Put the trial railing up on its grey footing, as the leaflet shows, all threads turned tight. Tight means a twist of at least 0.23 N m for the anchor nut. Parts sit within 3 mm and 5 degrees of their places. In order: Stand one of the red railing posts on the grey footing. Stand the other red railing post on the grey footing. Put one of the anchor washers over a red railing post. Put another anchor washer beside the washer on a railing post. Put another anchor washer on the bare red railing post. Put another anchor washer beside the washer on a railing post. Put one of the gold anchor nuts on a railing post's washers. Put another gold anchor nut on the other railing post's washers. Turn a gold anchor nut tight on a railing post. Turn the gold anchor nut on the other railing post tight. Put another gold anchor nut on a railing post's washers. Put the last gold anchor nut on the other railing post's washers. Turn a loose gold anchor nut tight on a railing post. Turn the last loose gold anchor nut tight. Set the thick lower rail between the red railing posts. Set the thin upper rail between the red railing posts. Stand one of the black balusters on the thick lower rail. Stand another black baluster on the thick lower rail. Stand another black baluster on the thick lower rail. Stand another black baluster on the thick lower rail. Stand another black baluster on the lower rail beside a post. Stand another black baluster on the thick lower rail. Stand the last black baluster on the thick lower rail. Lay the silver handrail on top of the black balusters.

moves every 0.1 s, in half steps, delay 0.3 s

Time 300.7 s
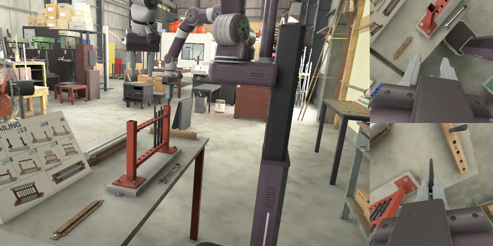C515 R479568649500600501556499583011e511454625 L467523462491594533597500526042e512420472

R474446384498478499500
R474446384499476502500
R474448384499476502500
R474448384497476501500
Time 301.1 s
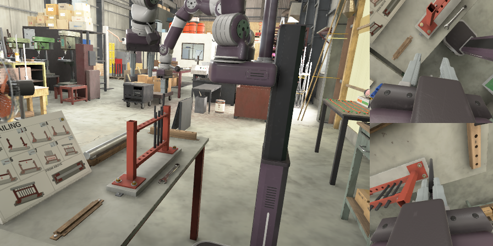C515 R473557624500600501541499591011e509443608 L467523462491594533597500526042e512420472

R473446386497476501500
R474446384499476502500
R476446385499476502500
R477448383498476499500
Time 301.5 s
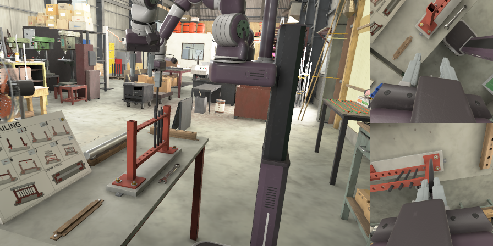C515 R467547601499600501526499597011e510435592 L467523461491594533597500526042e512420472

R482450382497478501500
R496458384499480502500
R522476402499484502500
R542496422
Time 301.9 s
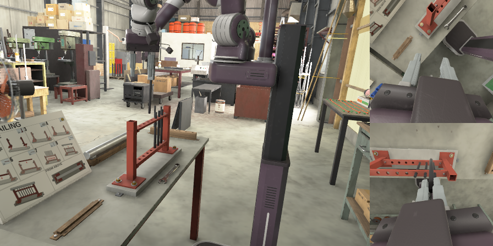C515 R461535573500600501506499600011e512431578 L467523461491594533597500526042e512420472

R539510452497496501500
R526516479498498499500
R513512494
R506504499
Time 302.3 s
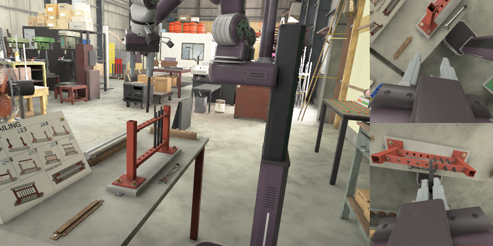C515 R464530551499600501495499600011e516429567 L467523461491594533597500526042e512420472

hold
hold
hold
hold
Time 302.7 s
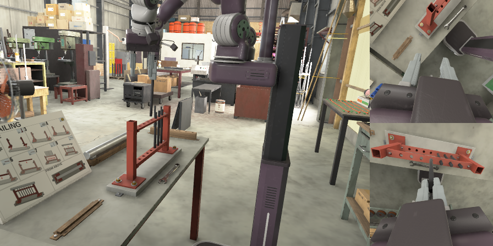C515 R467533548499600500494500600011e516430566 L467523461491594533597500526042e512420472

R505496503
hold
hold
R503498502
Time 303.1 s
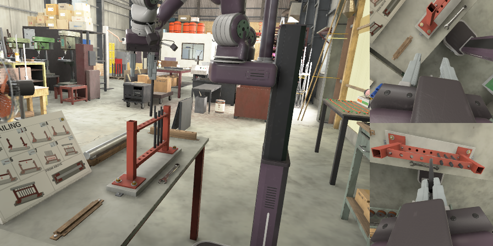C515 R467533548499600500494500600011e516430566 L467523461491594533597500526042e512420472

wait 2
R503504502
R505514503499500497500
R503516502501500496500
R503512502
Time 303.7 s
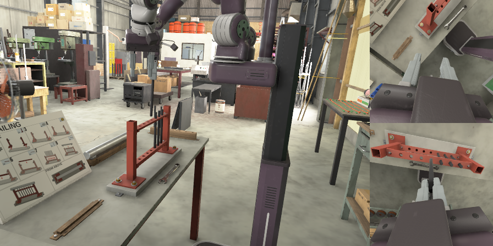C515 R468533548499600500494500600011e516430566 L467523461491594533597500526042e512420472

R504510501
R504512501
R503520502
R503532502
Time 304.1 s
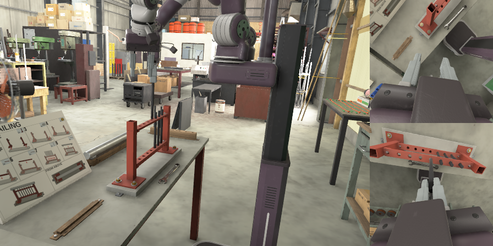C515 R468537548502600500494500600011e514432565 L467523461491594533597500526042e512420472

R503552502
R503570502
R504576501
R504576501
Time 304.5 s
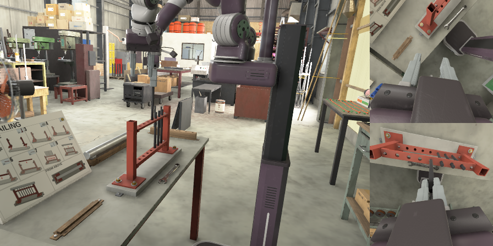C515 R468542548501600500494500600011e512435564 L467523461491594533597500526042e512420472

R504574501
R504568501
R505552503
R505534503
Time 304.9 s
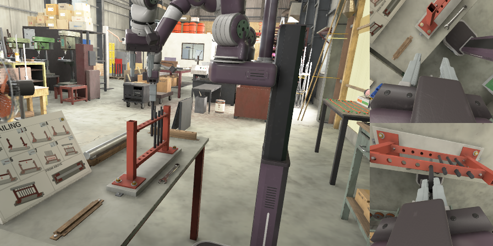C515 R468559548502600500494500600011e506446562 L467523461491594533597500526042e512420472

R504514501498500499500
hold
hold
hold
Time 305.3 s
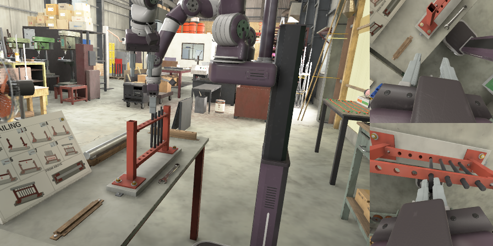C515 R468571548501600500494500600011e502456561 L467523461491594533597500526042e512420472

R504500501
R503506502
R503508502
R502506501499500497500
R502506501
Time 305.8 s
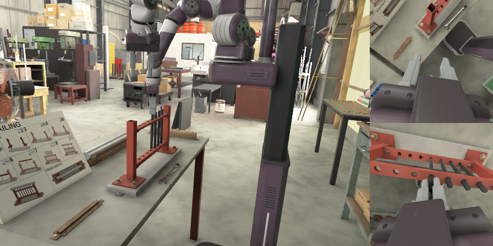C515 R468572548501600500494500600011e502456561 L467523461491594533597500526042e512420472

R503508502
R503498502
hold
hold
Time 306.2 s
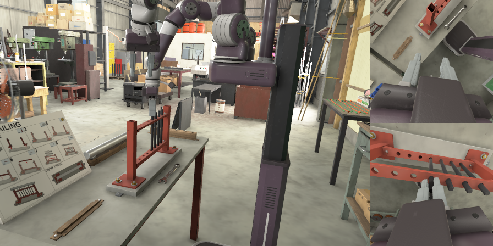C515 R467574548503600500494500600011e501458561 L467523461491594533597500526042e512420472

hold
hold
hold
hold
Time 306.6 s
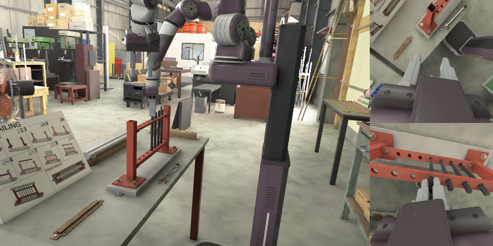C515 R468574548503600500494500600011e501458561 L467523461491594533597500526042e512420472

R503500499
R503504499
R502506501
R503508502
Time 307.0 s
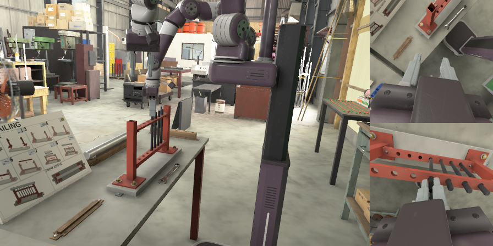C515 R468574548502600500494500600011e501458561 L467523461491594533597500526042e512420472

R503508502
R503506499
R503504499
R503506502
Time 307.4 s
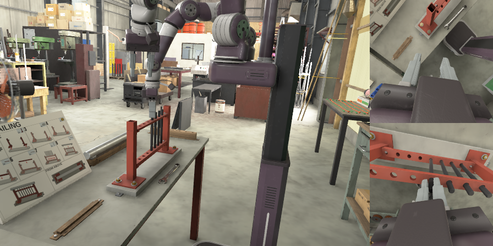C515 R467576548502600500494500600011e501460560 L467523461491594533597500526042e512420472

R503504502
R502498501
R503498502
hold
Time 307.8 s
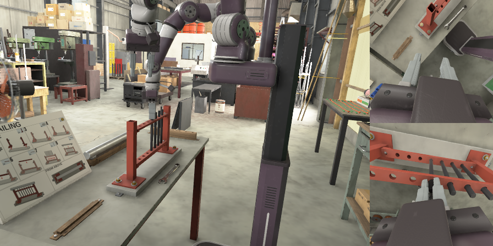C515 R467577548502600500494500600011e500461560 L467523461491594533597500526042e512420472

hold
hold
hold
R502498501500500500513
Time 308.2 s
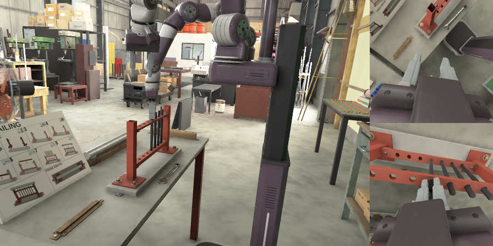C515 R467577548503600499494501600011e500461560 L467523461491594533597500526042e512420472

R503498502
hold
hold
hold
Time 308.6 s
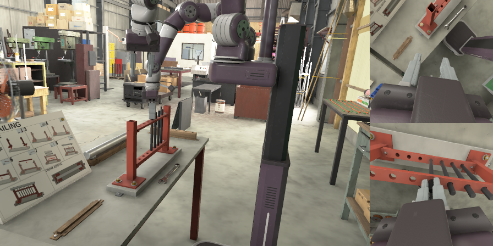C515 R467577548502600500494501600011e500461560 L467523461491594533597500526042e512420472

hold
R503478499
R503456499
R502446501
R503444502502500501500
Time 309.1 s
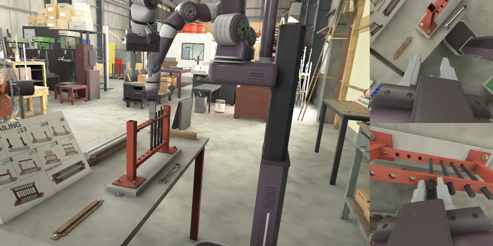C515 R468577548503600500494501600024e500461560 L467523461491594533597500526042e512420472

R502454501
R502470501
R502484501
hold
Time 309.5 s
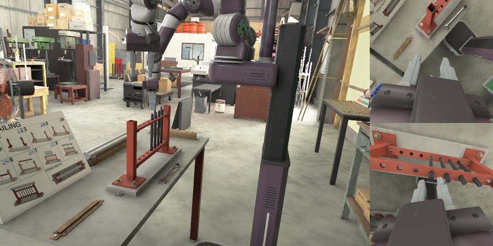C515 R468565548501600500494500600024e503452561 L467523461491594533597500526042e512420472

hold
hold
hold
hold
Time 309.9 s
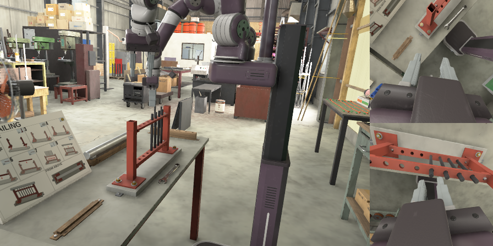C515 R467562548502600500494500600024e505449562 L467523461491594533597500526042e512420472

B501499503
B503496513
B505491528
B508487541
B510484552
B512481562
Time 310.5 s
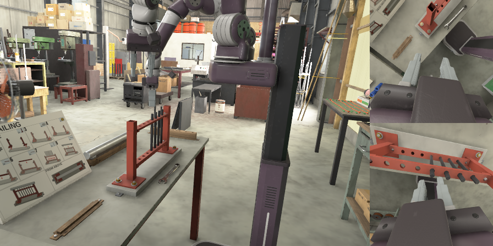C515 R467562547502600500492500600024e504449561 L468523460491594533596500527042e513420472

B514480568
B515479571
B515479570
B514479568
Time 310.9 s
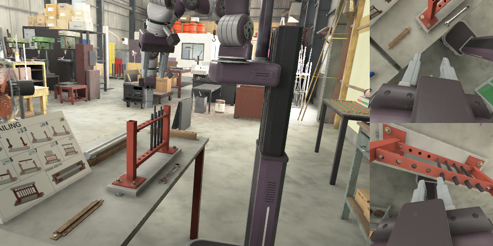C515 R464562539502600501477500597024e498449559 L479523454485594531591500542042e521420472

B512481562
B510484552
B509488541
B506491528
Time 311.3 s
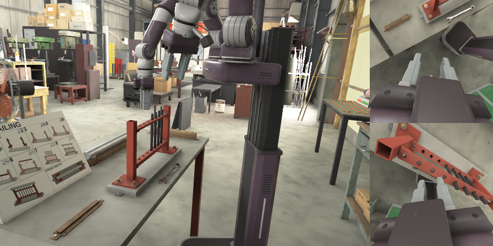C515 R462562527502600501456500590024e491449554 L494523447479594528580500561042e531420474

B502496513
hold
hold
hold
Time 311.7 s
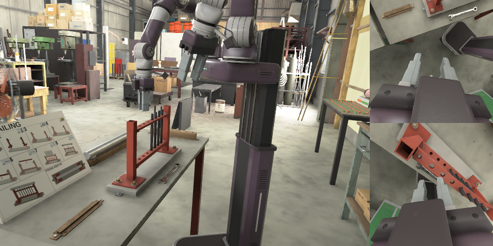C515 R462562520502600501445500584024e487449550 L504523445476594524571500570042e538420476

hold
hold
R492502533500506500508
R485504565500514500500
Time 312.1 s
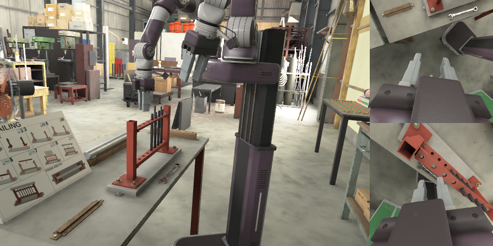C515 R462562519501600501445500583024e487449550 L505523444475594524571500571042e538420476

R478506594499522502500
R472508614500528500500
R470508624502530501500
R469510626502528501500
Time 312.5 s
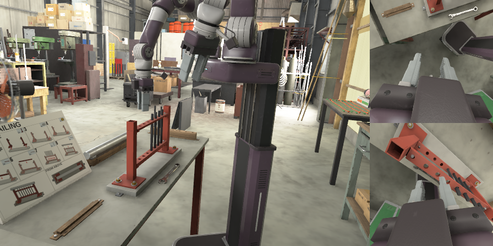C515 R460563526502600501449500586032e485448553 L505523444476594524571500571042e538420476

R469510626502528501500
R467510625502530501500
R468510623502530501500
R470510627502530501500
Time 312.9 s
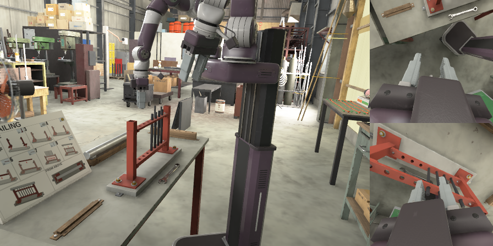C515 R453565552502600500469500595032e477445567 L505523445475594524571500571042e538420476

R473510626502530501500
R478510627503528502500
R483510630503530502500
R490510630502530501500
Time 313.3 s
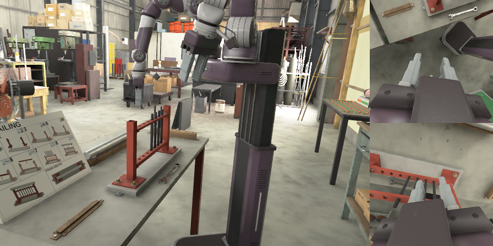C515 R446568579501600499491501600032e469446586 L505523444475594524571500571042e538420476

R498510629502530501500
R505512629503530499500
R514510627503528499500
R518510628504530501500
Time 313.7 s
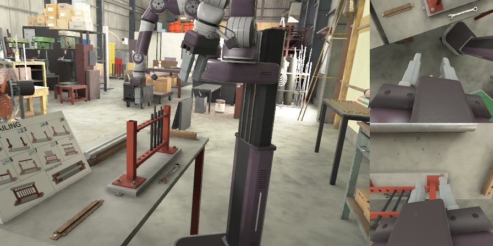C515 R442570606501600499514501599032e466448606 L505523445475594524571500571042e538420476

R518510628503530502500
R520510629502528501500
R521510627503528499500
R521510627503530499500
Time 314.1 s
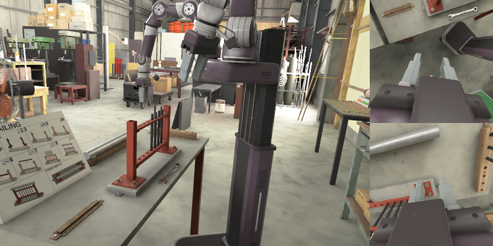C515 R445573634501600499536501593032e468452625 L505523445475594524571500571042e538420476

R519512626503530499500
R519514623503528499500
R518520610503526499500
R515526589502522501500
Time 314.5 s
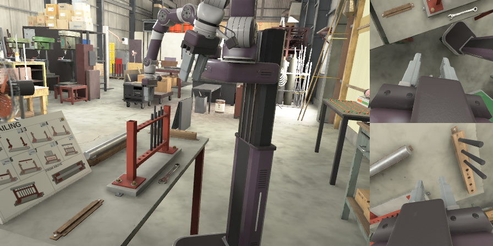C515 R449576662500600499556501583032e474457643 L505522445475594524571500571042e538420476

R510528560503514502500
R506526531504506501500
R502516511503502499500
hold
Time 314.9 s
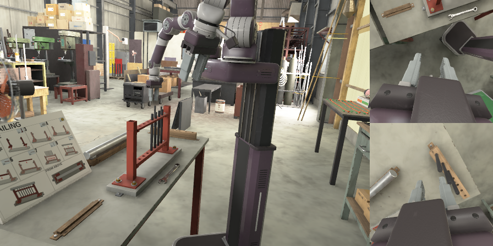C515 R453581686500600498571501571032e480468656 L505522445475594524571500571042e538420476

hold
hold
hold
hold
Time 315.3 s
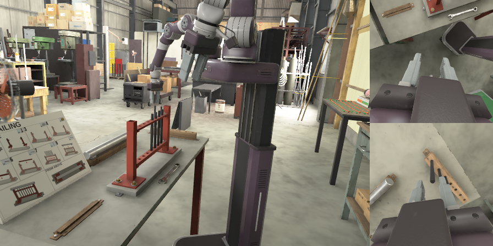C515 R453585690500600499573500569032e480473659 L505522445476594524571500571042e538420476

R501498498
R501498496
hold
hold
hold
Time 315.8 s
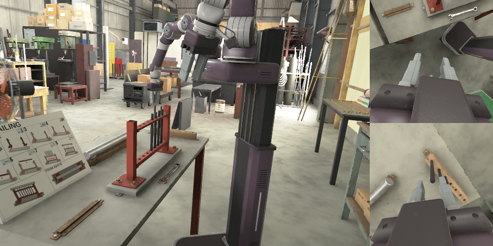C515 R453585690500600500573500569032e480472658 L505522445476594524571500571042e538420476

R504512501
R507528500
R508534498
R506532499
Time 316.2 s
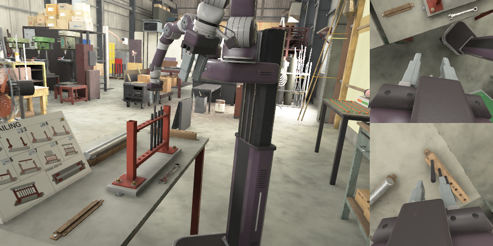C515 R453585690500600500573500569032e480472658 L505522445476594524571500571042e538420476

R503526499
R501518498
R501510498
hold
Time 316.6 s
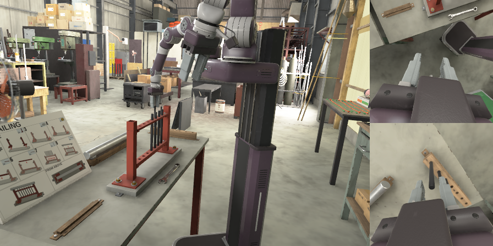C515 R454593690500600499573500569032e480479659 L505522445476594524571500571042e538420476

hold
R503496499500502500468
hold
hold
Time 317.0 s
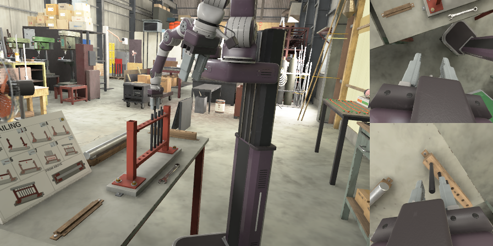C515 R454595690500600500573500569032e480481659 L505522445476594524571500571042e538420476

R501498498
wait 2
R501468498
R502436497
R502412482500496500500
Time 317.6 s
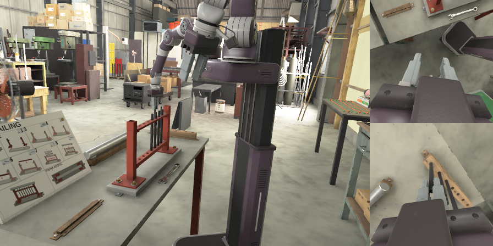C515 R454595690500600500573500568011e480481659 L505522445476594524571500571042e538420476

R502394465500494500500
R503390445497492501500
R504390433498490499500
R503392430498490499500
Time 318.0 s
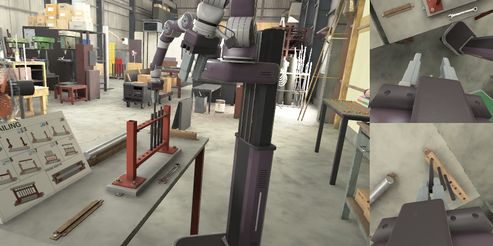C515 R454580687500600501572500569011e481470657 L505522445476594524571500571042e538420476

R503392430498490499500
R503392430498490499500
R505394428498490499500
R504394426498488499500
